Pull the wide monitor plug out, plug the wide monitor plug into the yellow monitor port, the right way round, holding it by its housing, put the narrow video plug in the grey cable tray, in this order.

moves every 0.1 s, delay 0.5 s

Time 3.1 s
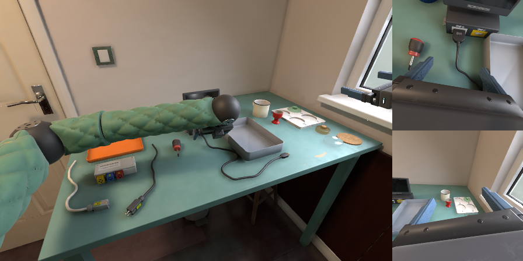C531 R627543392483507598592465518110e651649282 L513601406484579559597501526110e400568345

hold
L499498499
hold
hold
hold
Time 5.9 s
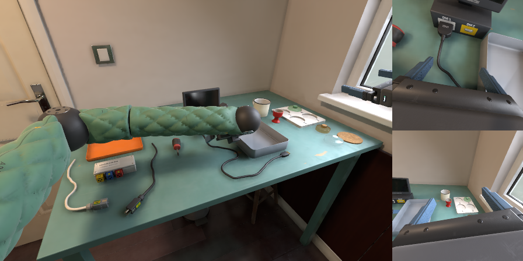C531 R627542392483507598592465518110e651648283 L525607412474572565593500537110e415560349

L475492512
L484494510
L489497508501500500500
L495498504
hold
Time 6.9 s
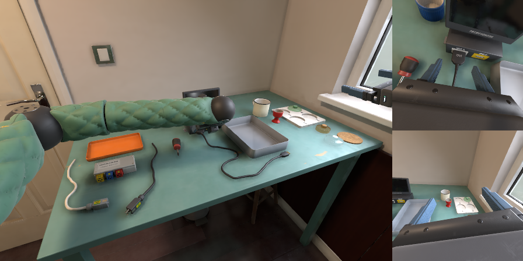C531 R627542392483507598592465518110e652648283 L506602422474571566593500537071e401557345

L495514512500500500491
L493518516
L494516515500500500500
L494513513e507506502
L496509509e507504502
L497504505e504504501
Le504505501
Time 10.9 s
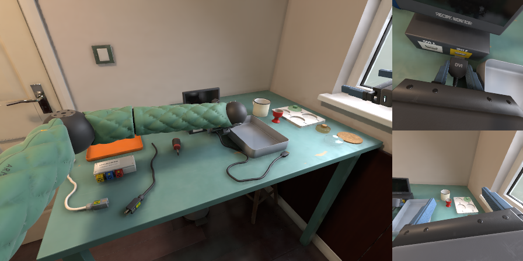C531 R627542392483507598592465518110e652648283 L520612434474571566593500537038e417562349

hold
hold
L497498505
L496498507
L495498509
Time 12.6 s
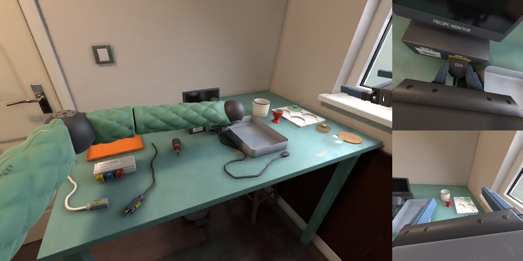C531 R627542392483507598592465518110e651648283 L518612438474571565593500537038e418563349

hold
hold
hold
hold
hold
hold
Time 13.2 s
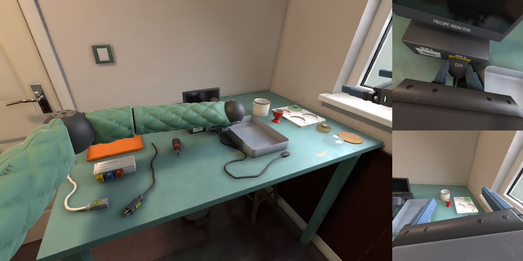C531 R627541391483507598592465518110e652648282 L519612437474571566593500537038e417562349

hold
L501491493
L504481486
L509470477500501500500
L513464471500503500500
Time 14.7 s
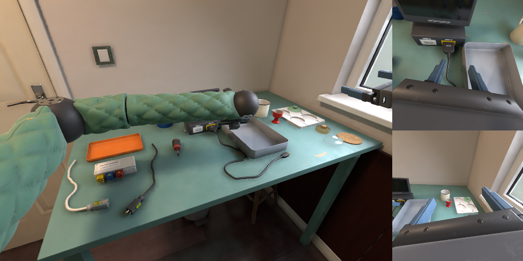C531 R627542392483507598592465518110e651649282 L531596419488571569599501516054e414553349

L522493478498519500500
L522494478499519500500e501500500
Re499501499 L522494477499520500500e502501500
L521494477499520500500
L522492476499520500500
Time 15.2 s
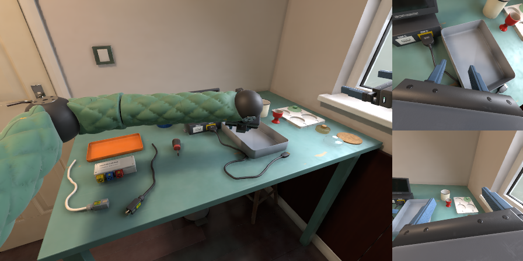C531 R627542392483507598592465518110e651649282 L544594408514573567597502477054e412553348

L521495476499520500500
L522493477498520500500
L522495478498519500494
L525504483499519500500
L526514491499518500489
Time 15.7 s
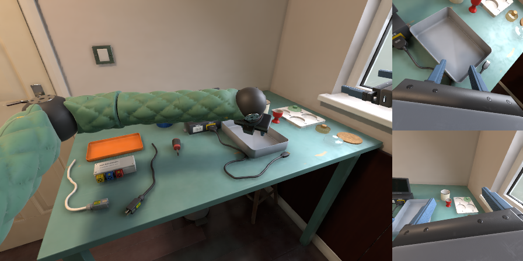C531 R627542392483507598592465518110e651649282 L556591397535575556584502445054e411552348

L524520499499514500500
L519520504499509500500e519517503
L512516504e514512502
L507509502500502499500
L503503501
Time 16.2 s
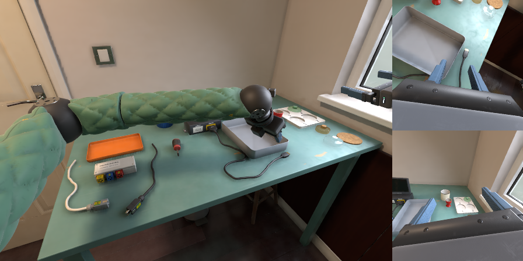C531 R627542392483507598592465518110e651649282 L568590386551576540560501420048e414555349

hold
hold
hold
L504501497502498501491
L509503497504497502500
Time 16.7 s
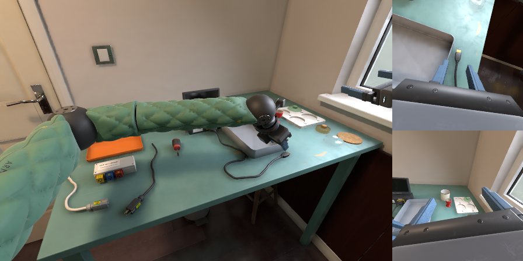C531 R627542392483507598592465518110e651649282 L576599387556577530548500412043e421560350

L513508498504497503500
L513512502503497502500
L514517505
L514519508
L512518508
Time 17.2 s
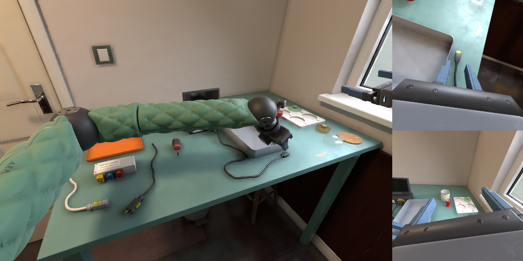C531 R627542392483507598592465518110e652648282 L578600387556576532549501413034e422561350

L510514506
L508510504
L506508503
L504504502
L501501500
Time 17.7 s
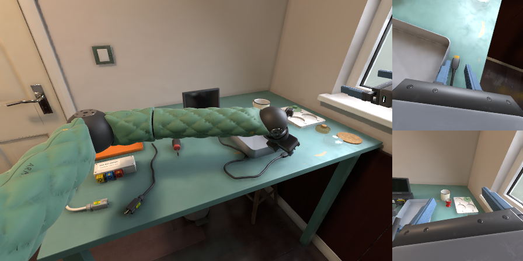C531 R627542392483507598592465518110e651648282 L585609390553577536551505414034e430563351

hold
L499498498500500500466
hold
hold
hold
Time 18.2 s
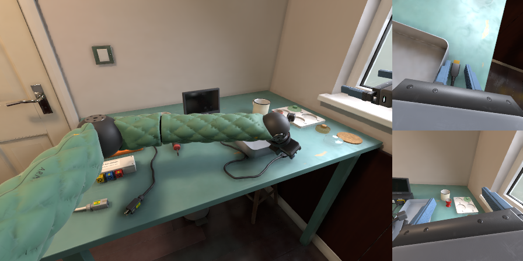C531 R627542392483507598592465518110e651648282 L589614393553576537551506414034e435567351

hold
hold
L500490498
L500480498
L499466499500499500500e506480501
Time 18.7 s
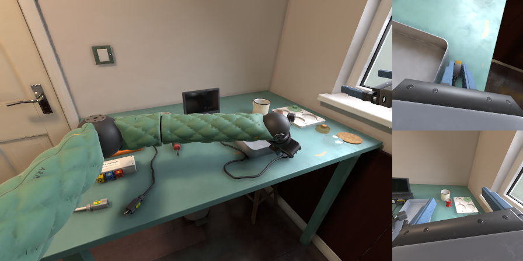C531 R627542392483507598592465518110e651648282 L589614393553577536551505414019e435567351

L496456503500497500500e504475501
L489454512498493501500
L481457523497488501500
L476465530496484501500
L474470533496482501500
L474481532496482501500
L474490532497482501500
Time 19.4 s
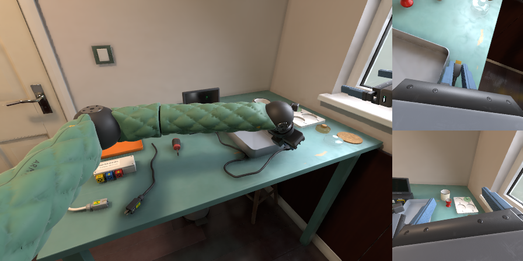C531 R627542392483507598592465518110e651648282 L589602393552577537553505415019e435559351

L474500532497482502500
L473507533497482502500
L473514532497482502500
L475518529497483502500
L481521522498486502500
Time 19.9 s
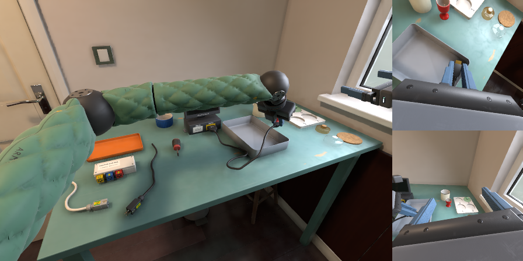C531 R627542392483507598592465518110e651649282 L579587406542580543571501430019e433549351

L487522514499491502500
L493518506499495501500
L496511502
L498504499
L499501499
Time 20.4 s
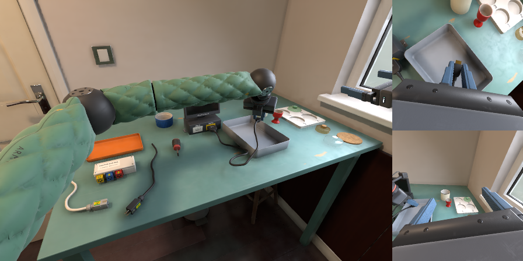C531 R627542392483507598592465518110e651649282 L566590423525583549589500455019e434549351

hold
hold
hold
hold
hold
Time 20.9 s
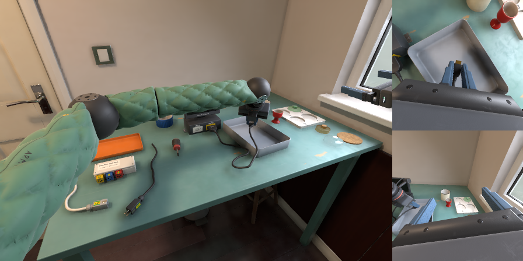C531 R627542392483507598592465518110e651649282 L561600429517585550594501466019e435552351

hold
L499508498
L500517497501499500500
L500524497501498499500
L500521498500498499500
L499518498
L500512498500499500526
hold
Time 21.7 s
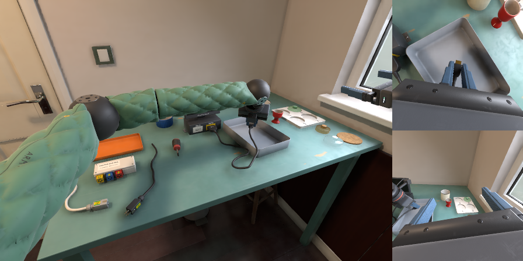C531 R627542392483507598592465518110e651649282 L561603429517585550594501466019e435553351

L499501499
hold
hold
hold
hold
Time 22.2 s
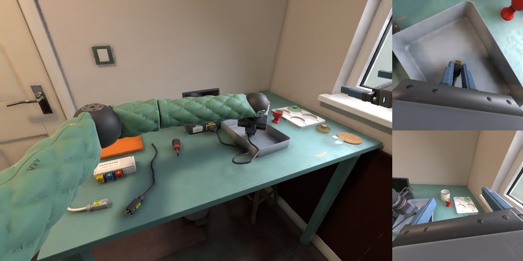C531 R627542392483507598592465518110e651649282 L561613428516585550595500469019e435559351

L500498498
hold
hold
L499498499
L499497499
L498489497
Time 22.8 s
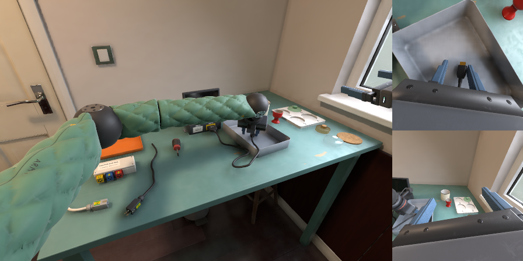C531 R627542392483507598592465518110e651649282 L561613429516585550595500469045e435559351

L498479495500500500504
L497466491
L496457488500500500514e499478499
L495449486
L494448485500500500512
L494452485
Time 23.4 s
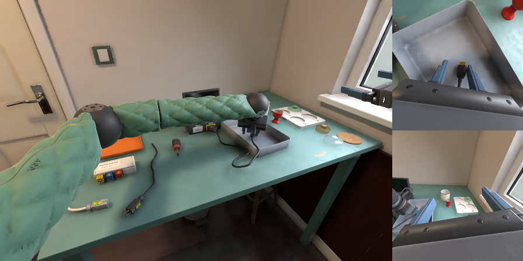C531 R627542392483507598592465518110e651649282 L561612428516585550595500469045e435559351

L495456487500500500505
L497467489
L498479493
L498489496
L498493498
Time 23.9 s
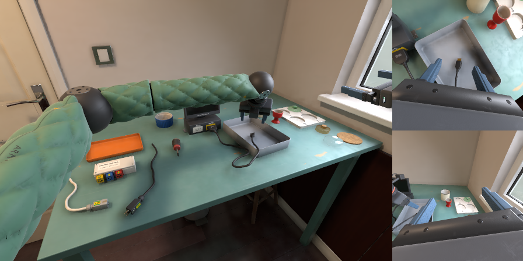C531 R627542392483507598592465518110e651649282 L560591423517585551595500469075e432546350

L499496498
L499497498
hold
hold
hold
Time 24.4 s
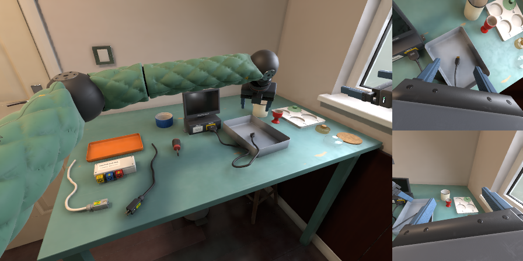C531 R627542392483507598592465518110e651649282 L558577419516585551595500469080e430539349

hold
hold
hold
hold
hold
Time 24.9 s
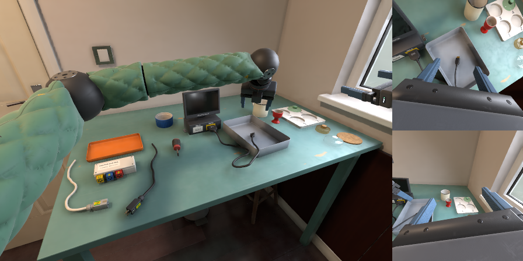C531 R627542392483507598592465518110e651649282 L558576419516585551595500469080e429538349

hold
hold
hold
hold
hold
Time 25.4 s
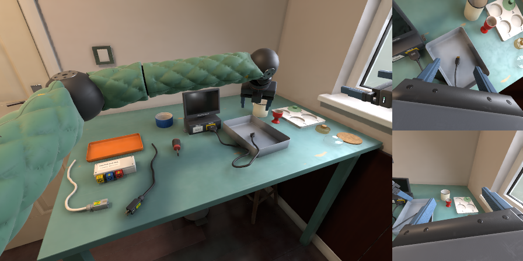C531 R627542392483507598592465518110e651649282 L558576419516585551595500469080e429538349

done
